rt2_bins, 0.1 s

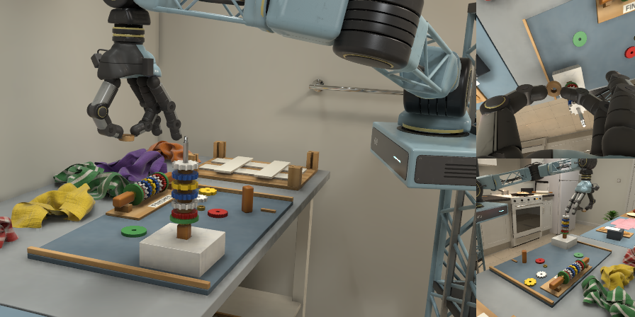R 724 232 1045, 1 0 -100, -64 -77 0, 21, tips 0 -26 158, 30 100 174, 0 18 160, -30 100 174. Camera 495 1294 1243, 1 -98 -22, -100 -2 4

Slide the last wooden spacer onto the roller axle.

0 119 128 137 127 128 142 244 128 128 128 128 128 128 128 128 128 128 128 128
